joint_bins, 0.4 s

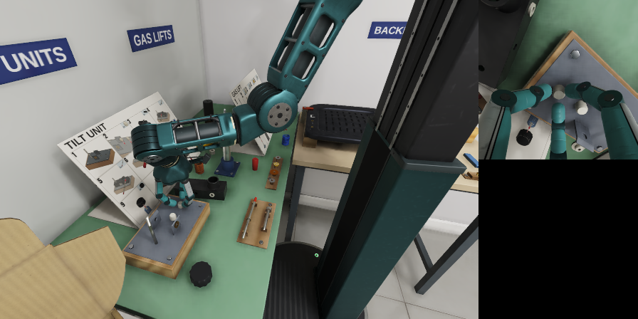R joints -25 18 70 -38 -102 -71, 446 96 75, 1 -1 -100, -5 100 -1, 21, tips 0 -19 152, 16 9 152, -16 9 152. Torso joints 811. Base. Camera 197 517 529, 14 -81 -57, -99 -16 -1

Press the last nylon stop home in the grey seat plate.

128 127 134 128 124 124 13 128 132 128 126 127 128 130 127 128 128 128 128 128
